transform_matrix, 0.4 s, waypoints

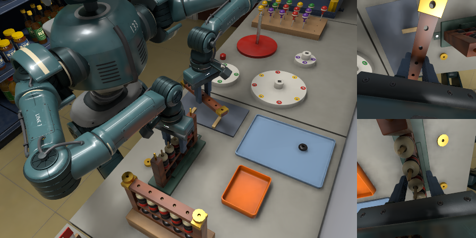R 351 -46 93, 0 1 -100, -98 -17 0, 42. L 305 140 121, 0 0 -100, -21 -98 0, 25. Base. Camera 743 -386 744, -51 47 -72, 74 67 -8
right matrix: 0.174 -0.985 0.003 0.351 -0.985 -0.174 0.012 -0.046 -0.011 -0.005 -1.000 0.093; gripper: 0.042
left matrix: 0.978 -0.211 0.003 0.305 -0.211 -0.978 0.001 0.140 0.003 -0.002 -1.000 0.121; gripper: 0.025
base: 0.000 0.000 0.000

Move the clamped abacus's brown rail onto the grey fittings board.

right matrix: 0.174 -0.985 0.002 0.350 -0.985 -0.174 0.012 -0.046 -0.012 -0.004 -1.000 0.093
left matrix: 1.000 0.007 0.009 0.305 0.007 -1.000 0.000 0.140 0.009 0.000 -1.000 0.075; gripper: 0.012
